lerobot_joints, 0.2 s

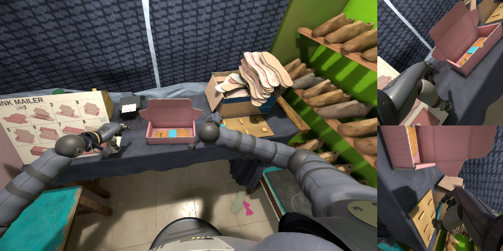R joints 39 36 -63 114 -6 -102 27, 522 -238 849, 13 -71 -70, 98 18 0, 26, tips 15 18 124, 15 75 125, 6 45 63, -10 42 56, -22 42 51. L joints 21 52 -34 113 45 -45 14, 540 211 847, 23 -14 -96, -84 46 -27, 61, tips 15 5 124, 15 -99 126, 6 -44 75, -10 -40 66, -21 -39 59. Torso joints 670. Base. Head -10 50. Camera 126 -14 1377, 63 -11 -77, -17 -98 0
{"right_j1.pos": 39.2, "right_j2.pos": 35.7, "right_j3.pos": -62.7, "right_j4.pos": 114.0, "right_j5.pos": -6.0, "right_j6.pos": -101.9, "right_j7.pos": 27.4, "right_grip.pos": 27, "right_thumb_x.pos": 14.8, "right_thumb_y.pos": 18.4, "right_thumb_z.pos": 124.0, "right_index_x.pos": 15.0, "right_index_y.pos": 74.8, "right_index_z.pos": 125.3, "right_middle_x.pos": 6.4, "right_middle_y.pos": 44.7, "right_middle_z.pos": 63.0, "right_ring_x.pos": -9.9, "right_ring_y.pos": 42.0, "right_ring_z.pos": 56.0, "right_little_x.pos": -21.7, "right_little_y.pos": 41.9, "right_little_z.pos": 50.7, "left_j1.pos": 21.4, "left_j2.pos": 52.5, "left_j3.pos": -33.9, "left_j4.pos": 112.8, "left_j5.pos": 44.6, "left_j6.pos": -45.0, "left_j7.pos": 13.8, "left_grip.pos": 64, "left_thumb_x.pos": 15.2, "left_thumb_y.pos": 4.9, "left_thumb_z.pos": 124.4, "left_index_x.pos": 15.1, "left_index_y.pos": -98.8, "left_index_z.pos": 125.6, "left_middle_x.pos": 6.0, "left_middle_y.pos": -43.9, "left_middle_z.pos": 74.7, "left_ring_x.pos": -9.7, "left_ring_y.pos": -39.8, "left_ring_z.pos": 65.7, "left_little_x.pos": -21.3, "left_little_y.pos": -38.7, "left_little_z.pos": 59.3, "t1.pos": 669.8, "forward.pos": 0.0, "left.pos": 0.0, "turn_left.pos": 0.0, "pan.pos": -10.1, "tilt.pos": 49.9}

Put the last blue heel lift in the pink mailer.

{"right_j1.pos": 41.7, "right_j2.pos": 27.0, "right_j3.pos": -63.5, "right_j4.pos": 109.2, "right_j5.pos": -6.4, "right_j6.pos": -106.7, "right_j7.pos": 29.1, "right_grip.pos": 11, "right_thumb_x.pos": 15.2, "right_thumb_y.pos": 27.1, "right_thumb_z.pos": 122.9, "right_index_x.pos": 15.5, "right_index_y.pos": 67.0, "right_index_z.pos": 124.3, "right_middle_x.pos": 6.4, "right_middle_y.pos": 44.7, "right_middle_z.pos": 62.9, "right_ring_x.pos": -10.4, "right_ring_y.pos": 41.5, "right_ring_z.pos": 56.6, "right_little_x.pos": -21.1, "right_little_y.pos": 41.5, "right_little_z.pos": 50.9, "left_j1.pos": 21.4, "left_j2.pos": 52.5, "left_j3.pos": -33.9, "left_j4.pos": 112.8, "left_j5.pos": 44.7, "left_j6.pos": -45.0, "left_j7.pos": 13.8, "left_grip.pos": 64, "left_thumb_x.pos": 14.7, "left_thumb_y.pos": 4.6, "left_thumb_z.pos": 124.4, "left_index_x.pos": 15.1, "left_index_y.pos": -98.7, "left_index_z.pos": 125.7, "left_middle_x.pos": 6.0, "left_middle_y.pos": -44.0, "left_middle_z.pos": 74.8, "left_ring_x.pos": -9.8, "left_ring_y.pos": -39.8, "left_ring_z.pos": 65.7, "left_little_x.pos": -20.9, "left_little_y.pos": -38.7, "left_little_z.pos": 59.9, "t1.pos": 669.7, "forward.pos": 0.0, "left.pos": 0.0, "turn_left.pos": 0.0, "pan.pos": -10.1, "tilt.pos": 49.9}
